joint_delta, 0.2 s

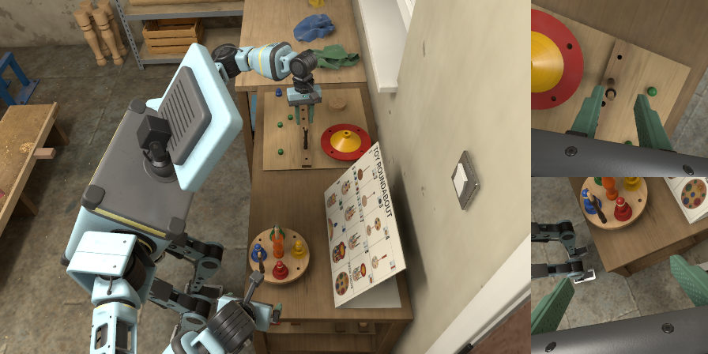R joints 125 76 -65 118 124 -87 -36, 412 -279 256, 4 54 -84, 100 -9 -1, 110. L joints 135 77 -88 102 105 -96 -47, 473 424 183, 5 -21 -98, -96 -26 1, 36. Torso joints 316. Base. Camera 550 -625 1190, -14 61 -78, 99 14 -6

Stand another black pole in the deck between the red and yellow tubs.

R498501499501499502498500 L504505469489490521478500 T502 B500500500
